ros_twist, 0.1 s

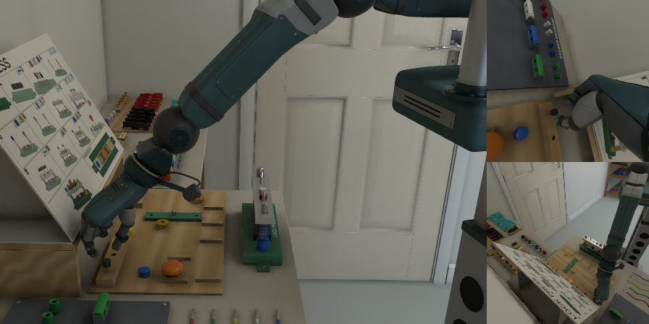R 85 738 68, 28 10 -95, -34 94 0, 13, tips 15 27 125, 16 67 125, 7 43 74. Base. Camera -768 759 558, 89 -27 -37, -28 -96 3

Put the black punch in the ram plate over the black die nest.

twist: {linear: {x: 0.001, y: 0.002, z: -0.065}, angular: {x: 0.00, y: 0.00, z: 0.00}}
gripper: {position: 0.013}
thumb: {thumb_x: 0.000, thumb_y: 0.000, thumb_z: 0.000}
index: {index_x: 0.000, index_y: 0.000, index_z: 0.000}
middle: {middle_x: 0.000, middle_y: 0.000, middle_z: 0.000}
cmd_vel: {linear: {x: 0.000, y: 0.000}, angular: {z: 0.00}}
